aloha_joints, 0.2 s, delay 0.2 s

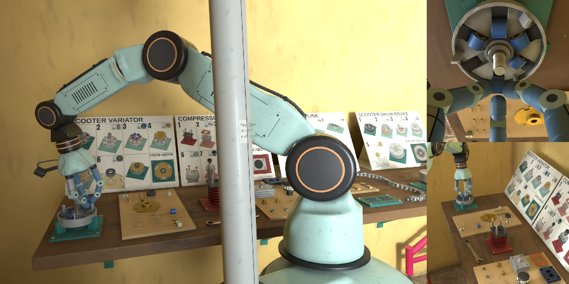R joints -46 46 67 -15 74 91, 415 391 82, -3 -24 -97, 78 -61 13, 8, tips 0 -16 147, 11 7 146, -6 4 143. Torso joints 254. Base. Camera -444 421 411, 88 -42 -20, -43 -90 1
[-0.801, 0.798, 1.161, -0.267, 1.288, 1.590, 0.06, 0.000, -0.016, 0.147, 0.011, 0.007, 0.146, -0.006, 0.004, 0.143, 0.254, 0.000, 0.000, 0.000]

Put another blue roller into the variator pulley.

[-0.795, 0.828, 1.158, -0.271, 1.260, 1.591, 0.00, -0.001, -0.010, 0.144, 0.008, 0.001, 0.143, -0.006, 0.004, 0.143, 0.254, 0.000, 0.000, 0.000]
